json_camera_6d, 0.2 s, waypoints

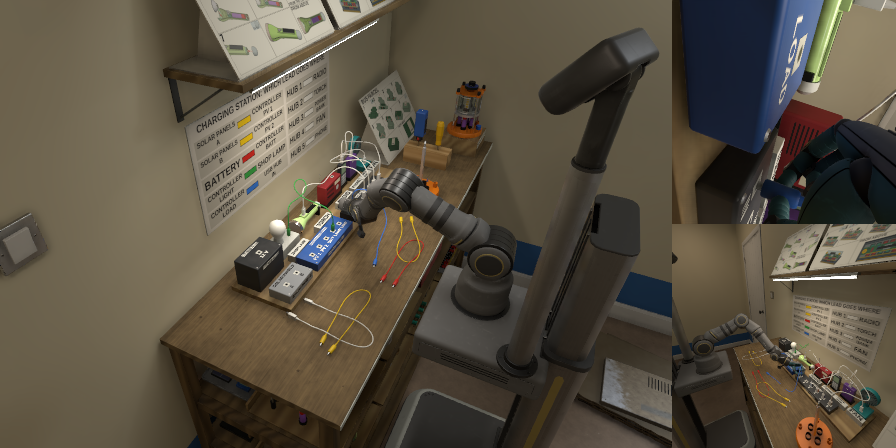R 59 -63 1662, 36 -4 93, -89 -33 32, 0, tips 13 29 90, 15 47 92, 5 38 52. Base. Camera 1002, 0 -80 -60
{"arm": {"position": [0.059, -0.063, 1.662], "rotation": [-0.292, 0.944, 0.151, -0.888, -0.327, 0.325], "gripper": 0.000, "thumb": [0.013, 0.029, 0.090], "index": [0.015, 0.047, 0.092], "middle": [0.005, 0.038, 0.052]}, "base": [0.000, 0.000, 0.000]}

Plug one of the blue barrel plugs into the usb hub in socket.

{"arm": {"position": [0.061, -0.058, 1.664], "rotation": [-0.284, 0.948, 0.144, -0.888, -0.317, 0.333], "gripper": 0.000, "thumb": [0.018, 0.053, 0.074], "index": [0.021, 0.024, 0.074], "middle": [0.005, 0.038, 0.053]}, "base": [0.000, 0.000, 0.000]}
